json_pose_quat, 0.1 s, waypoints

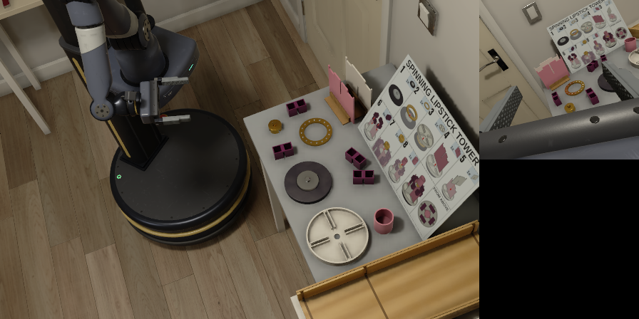R 372 -149 291, 81 57 -11, 56 -82 -13, 110. Base. Camera 1237 -880 1636, -39 39 -83, 85 51 -15
{"arm": {"position": [0.372, -0.149, 0.291], "rotation": [0.241, -0.723, -0.178, -0.622], "gripper": 0.110}, "base": [0.000, 0.000, 0.000]}

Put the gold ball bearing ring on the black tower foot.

{"arm": {"position": [0.444, -0.094, 0.271], "rotation": [0.216, -0.755, -0.188, -0.590]}}
